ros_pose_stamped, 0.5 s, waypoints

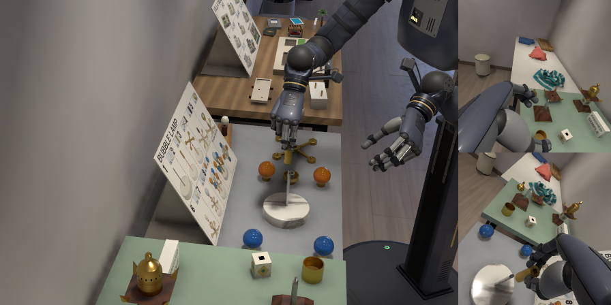R 534 74 1028, 4 3 -100, 62 78 5, 11, tips 16 34 124, 23 59 125, 6 60 125, -11 43 56, -22 42 51. L 476 342 1150, 75 -21 -63, -30 -95 -4, 64, tips 15 -7 125, 24 -86 125, 6 -86 125, -10 -40 66, -21 -39 60. Camera 1175 1264 1864, -31 -78 -54, -93 36 2
right_pose: {position: {x: 0.5335, y: 0.0740, z: 1.0284}, orientation: {x: 0.331, y: 0.943, z: 0.022, w: 0.013}}
right_gripper: {position: 0.0108}
right_thumb: {thumb_x: 0.0156, thumb_y: 0.0338, thumb_z: 0.1238}
right_index: {index_x: 0.0233, index_y: 0.0589, index_z: 0.1251}
right_middle: {middle_x: 0.0060, middle_y: 0.0603, middle_z: 0.1250}
right_ring: {ring_x: -0.0105, ring_y: 0.0428, ring_z: 0.0556}
right_little: {little_x: -0.0221, little_y: 0.0417, little_z: 0.0511}
left_pose: {position: {x: 0.4763, y: 0.3424, z: 1.1500}, orientation: {x: 0.891, y: -0.145, z: 0.428, w: 0.046}}
left_gripper: {position: 0.0641}
left_thumb: {thumb_x: 0.0151, thumb_y: -0.0071, thumb_z: 0.1245}
left_index: {index_x: 0.0238, index_y: -0.0860, index_z: 0.1254}
left_middle: {middle_x: 0.0061, middle_y: -0.0864, middle_z: 0.1253}
left_ring: {ring_x: -0.0098, ring_y: -0.0397, ring_z: 0.0655}
left_little: {little_x: -0.0214, little_y: -0.0394, little_z: 0.0596}

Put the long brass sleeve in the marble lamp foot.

right_pose: {position: {x: 0.5321, y: 0.0831, z: 1.0193}, orientation: {x: 0.325, y: 0.946, z: 0.018, w: 0.004}}
right_gripper: {position: 0.0000}
right_thumb: {thumb_x: 0.0174, thumb_y: 0.0520, thumb_z: 0.1176}
right_index: {index_x: 0.0217, index_y: 0.0498, index_z: 0.1220}
right_middle: {middle_x: 0.0056, middle_y: 0.0504, middle_z: 0.1207}
right_ring: {ring_x: -0.0108, ring_y: 0.0431, ring_z: 0.0552}
right_little: {little_x: -0.0216, little_y: 0.0417, little_z: 0.0511}
left_pose: {position: {x: 0.4757, y: 0.3417, z: 1.1507}, orientation: {x: 0.891, y: -0.145, z: 0.428, w: 0.046}}
left_gripper: {position: 0.0640}
left_thumb: {thumb_x: 0.0152, thumb_y: -0.0069, thumb_z: 0.1245}
left_index: {index_x: 0.0237, index_y: -0.0859, index_z: 0.1254}
left_middle: {middle_x: 0.0063, middle_y: -0.0861, middle_z: 0.1253}
left_ring: {ring_x: -0.0099, ring_y: -0.0398, ring_z: 0.0655}
left_little: {little_x: -0.0215, little_y: -0.0396, little_z: 0.0597}
